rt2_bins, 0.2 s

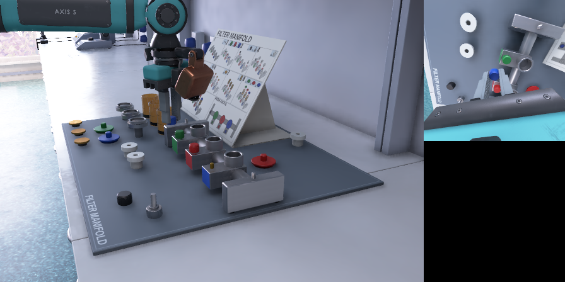R 810 -145 125, 0 0 -100, 89 46 0, 21. Base. Camera 571 -1005 391, 34 87 -35, 93 -37 -2

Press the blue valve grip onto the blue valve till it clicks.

0 134 93 127 128 128 157 255 128 128 128
